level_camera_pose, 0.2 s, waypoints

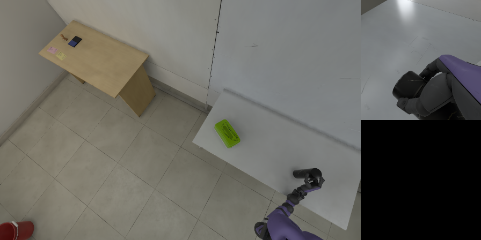R 807 1247 33, 0 -43 90, 95 -28 -14, 55, tips 34 7 122, 20 78 123, 5 75 121, -7 29 63, -18 31 57. Base. Camera 1440, -8 94 34, 100 8 0
R702812258500457590595472486055t500500500i500500500m500500500r500500500l500500500 B500500500

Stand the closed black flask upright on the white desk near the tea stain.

R702812258501457590595472486042t501500500i501500500m501500500r499500500l500500499
